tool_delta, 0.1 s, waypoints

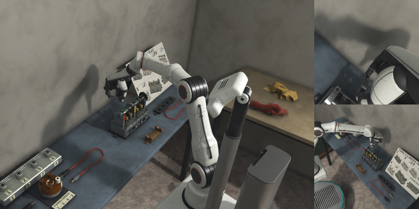R -129 1110 1567, 0 100 0, -91 0 40, 33, tips 21 30 177, 20 104 178, 9 64 89, -14 60 80, -31 59 72. Base. Camera 2146, 5 59 81, 100 -9 0

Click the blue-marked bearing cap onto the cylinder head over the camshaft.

R454472499500500505485t503537490i506462489m500500500r500501499l501499500 B500500500
